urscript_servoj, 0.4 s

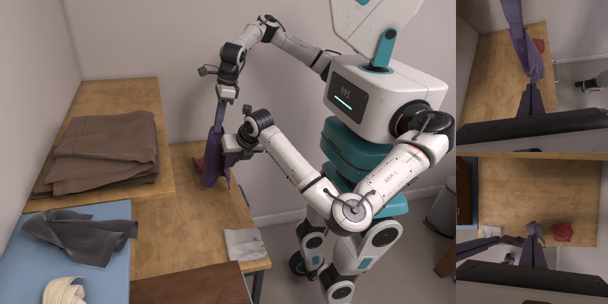R joints 119 30 -111 93 -74 78 62, 521 -138 1075, 17 1 -98, -7 -100 -2, 2. L joints 63 25 -55 99 -106 82 -21, 500 -14 1009, 16 -52 -84, -99 -13 -11, 2. Torso joints 402. Base. Camera 677 756 1575, -18 -81 -55, -98 20 3
servoj([2.0731, 0.5241, -1.9390, 1.6196, -1.2879, 1.3578, 1.0857]) # right
rq_move(251) # right
servoj([1.1057, 0.4314, -0.9633, 1.7306, -1.8565, 1.4336, -0.3730]) # left
rq_move(251) # left
set_torso([0.402])
set_base([0.000, 0.000, 0.0000])

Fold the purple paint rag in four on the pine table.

servoj([2.0856, 0.5295, -1.9587, 1.6399, -1.2823, 1.3376, 1.3938]) # right
rq_move(249) # right
servoj([1.1558, 0.4253, -0.9822, 1.7300, -1.8567, 1.4993, -0.3623]) # left
rq_move(255) # left
